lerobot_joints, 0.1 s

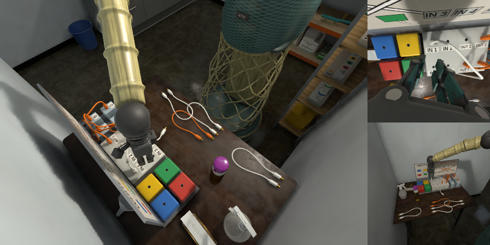R joints 110 6 50 73 117 62 -99, 883 64 187, 9 -5 -99, -45 -89 1, 27. Torso joints 661. Base. Camera 951 336 801, -36 -35 -86, -65 76 -4
{"j1.pos": 110.4, "j2.pos": 5.8, "j3.pos": 49.6, "j4.pos": 73.3, "j5.pos": 117.3, "j6.pos": 62.1, "j7.pos": -98.8, "grip.pos": 24, "t1.pos": 660.9, "forward.pos": 0.0, "left.pos": 0.0, "turn_left.pos": 0.0}

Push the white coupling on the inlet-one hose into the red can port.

{"j1.pos": 110.2, "j2.pos": 11.8, "j3.pos": 53.3, "j4.pos": 78.4, "j5.pos": 120.3, "j6.pos": 66.0, "j7.pos": -110.5, "grip.pos": 24, "t1.pos": 660.6, "forward.pos": 0.1, "left.pos": 0.0, "turn_left.pos": 0.0}
